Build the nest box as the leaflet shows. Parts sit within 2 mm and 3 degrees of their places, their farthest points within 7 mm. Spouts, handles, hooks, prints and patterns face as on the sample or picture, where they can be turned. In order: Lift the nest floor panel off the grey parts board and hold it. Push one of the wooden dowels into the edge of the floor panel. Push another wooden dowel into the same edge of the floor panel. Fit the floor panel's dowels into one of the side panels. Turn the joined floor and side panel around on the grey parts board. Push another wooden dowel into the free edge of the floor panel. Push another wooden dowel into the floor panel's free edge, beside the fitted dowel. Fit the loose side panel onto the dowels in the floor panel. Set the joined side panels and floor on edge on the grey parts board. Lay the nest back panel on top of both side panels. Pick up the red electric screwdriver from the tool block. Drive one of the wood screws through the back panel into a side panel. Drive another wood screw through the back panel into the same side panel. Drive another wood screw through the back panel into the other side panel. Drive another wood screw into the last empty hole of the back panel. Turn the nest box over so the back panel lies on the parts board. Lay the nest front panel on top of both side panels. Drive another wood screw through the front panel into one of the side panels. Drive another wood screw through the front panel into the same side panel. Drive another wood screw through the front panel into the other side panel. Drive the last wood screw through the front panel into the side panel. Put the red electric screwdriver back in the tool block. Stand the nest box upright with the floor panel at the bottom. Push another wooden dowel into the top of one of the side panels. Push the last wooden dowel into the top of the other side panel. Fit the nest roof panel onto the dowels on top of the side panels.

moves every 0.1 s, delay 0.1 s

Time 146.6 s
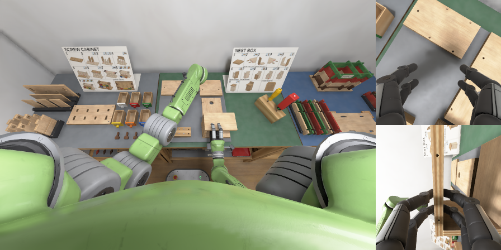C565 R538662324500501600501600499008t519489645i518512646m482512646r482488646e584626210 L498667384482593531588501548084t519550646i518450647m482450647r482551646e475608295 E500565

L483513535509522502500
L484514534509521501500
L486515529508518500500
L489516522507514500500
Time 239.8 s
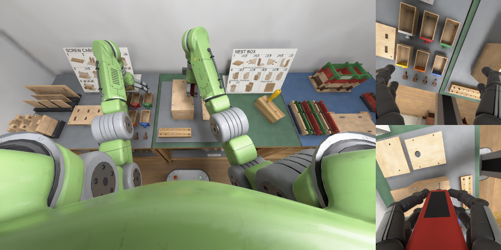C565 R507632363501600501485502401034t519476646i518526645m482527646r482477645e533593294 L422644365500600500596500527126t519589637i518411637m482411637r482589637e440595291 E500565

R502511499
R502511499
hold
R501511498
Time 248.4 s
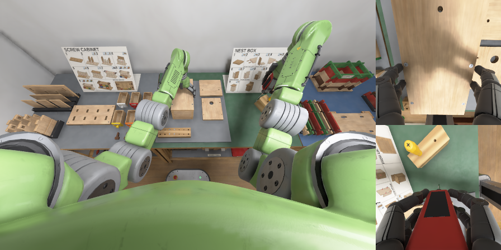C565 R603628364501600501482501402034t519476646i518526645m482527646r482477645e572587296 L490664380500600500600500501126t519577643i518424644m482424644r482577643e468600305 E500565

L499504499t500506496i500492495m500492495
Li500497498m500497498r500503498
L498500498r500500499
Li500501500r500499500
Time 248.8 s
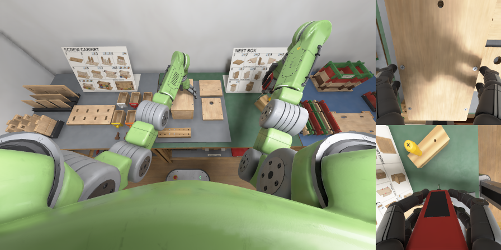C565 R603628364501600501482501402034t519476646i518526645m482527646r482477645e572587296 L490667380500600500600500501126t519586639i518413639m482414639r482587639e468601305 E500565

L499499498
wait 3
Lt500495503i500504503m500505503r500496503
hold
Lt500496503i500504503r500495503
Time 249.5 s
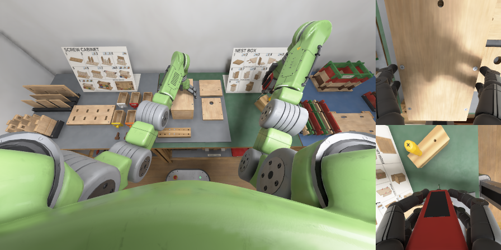C565 R603628364501600501482501402034t519476646i518526645m482527646r482477645e572587296 L490667380500600500600500501126t519585639i518415640m482414639r482586639e468601305 E500565

Lt500497502i500505503m500504503r500495503
Li500505503r500495503
Lt500497502i500505503m500504503
Lt500497502i500505503m500505503r500501500
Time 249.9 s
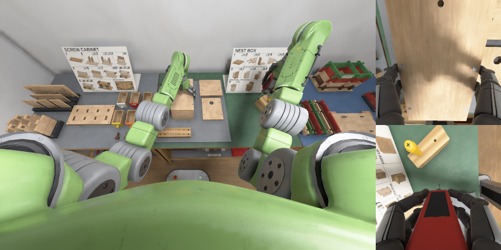C565 R603628364501600501482501402034t519476646i518526645m482527646r482477645e572587296 L490667380500600500600500501126t519580643i518420643m482419643r482580643e468601305 E500565

Lt500497502i500500499m500506503
Lt500500499i500503501m500503501r500497501
Lt500484505i500529508m500528508r500470509
Lt500465507i500557506m500555506r500442507
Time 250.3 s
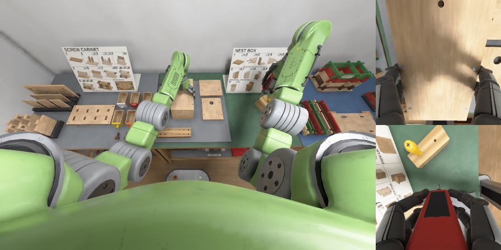C565 R603628364501600501482501402034t519476646i518526645m482527646r482477645e572587296 L490667380500600500600500501126t519579644i518421644m482422644r482581643e468601305 E500565

Lt500451506i500576499m500576499r500423500
Li500574498
Lr500426499
hold
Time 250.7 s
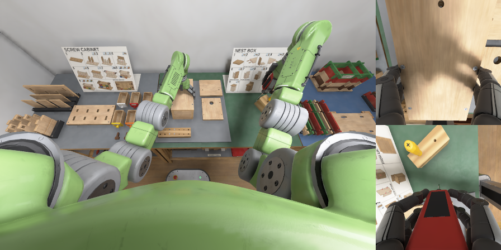C565 R603628364501600501482501402034t519476646i518526645m482527646r482477645e572587296 L490667380500600500600500501126t519576645i518426645m482426645r482576644e468601305 E500565

hold
hold
L498498498
L498496498
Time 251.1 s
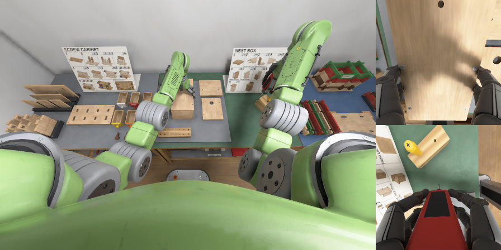C565 R603628364501600501482501402034t519476646i518526645m482527646r482477645e572587296 L490666380500600500600500501126t519576644i518426645m482426645r482576644e468601305 E500565

L499491498501500500500
L499485497503500500500
L500478496507500500500
L500476493511500501500
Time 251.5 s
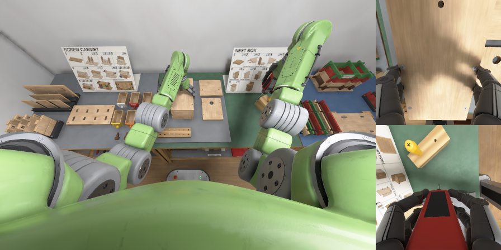C565 R603628364501600501482501402034t519476646i518526645m482527646r482477645e572587295 L490664379500600502600500501126t519576644i518426645m482426645r482576644e467602302 E500565

L501473489515499501500
R499497497500500500500 L501474487518499501500
L500478487520499501500
L500484487520499501500
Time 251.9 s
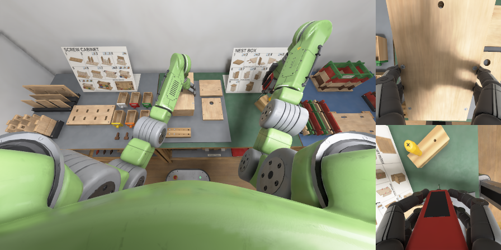C565 R604628364501600500482501402034t519476646i518526645m482527646r482477645e572586295 L491655376499597525600501502126t519576644i518426645m482426645r482576644e466608289 E500565

L501487488521499501500
L500489488521499501500t500452505m500572498
L500492487521499501500
L501495487521499501500
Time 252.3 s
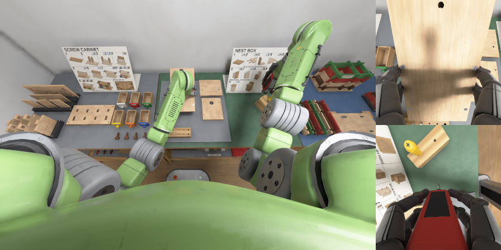C565 R604628364500600500482500402034t519476646i518526645m482527646r482477645e572586296 L491649373496584554600502504126t518576644i518426645m482426645r482576644e462618271 E500565

L501497487521499501500
L500499488521499501500
L500503488522499502500
L500505488522499502500
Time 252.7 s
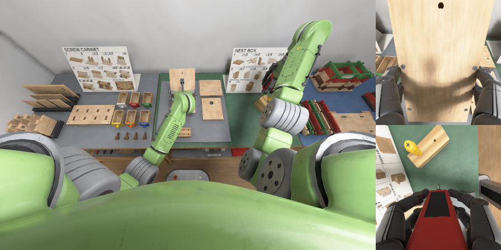C565 R604628364501600500482500402034t519476646i518526645m482527646r482477645e572586296 L492649369494564577600502507126t518576644i518426645m482426645r482576644e456626256 E500565

L501508488522499501500
L501511489522499501500
L500515488522500501500
L500518489522500501500
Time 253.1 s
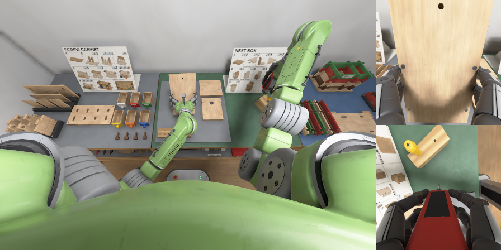C565 R604628364501600500482500402034t519476646i518526645m482527646r482477645e572586296 L493652365491536593600502509126t518576644i518426645m482426645r482576644e450633246 E500565

L500519490520499501500
L501517491517499501500
L501511493513500500500
L500506496509500500500
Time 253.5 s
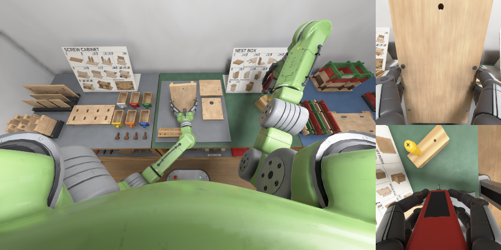C565 R604628364501600500482501402034t519476646i518526645m482527646r482477645e572586296 L493661361490508599599501510126t518576644i518426645m482426645r482576644e448639244 E500565

hold
hold
L498497498
hold
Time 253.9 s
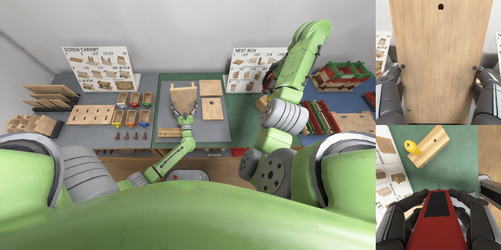C565 R604628364501600500482501402034t519476646i518526645m482527646r482477645e572586296 L494663360490501599599500510126t518576644i518426645m482426645r482576644e448640244 E500565

hold
hold
L499499498503500500500
L499501498504500500500
L499503498505500500500
